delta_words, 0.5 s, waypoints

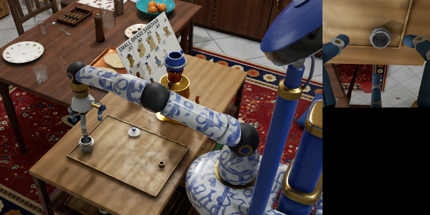R -291 1063 1132, 1 100 0, -83 1 -55, 99, tips 0 -57 146, 49 29 146, -50 29 147. Base. Camera 1209, 0 65 76, 100 0 0

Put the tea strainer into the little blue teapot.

R left 11 down 56 near 6 tipaway 0 open 1t500501500i500500500m500500500 B500500500
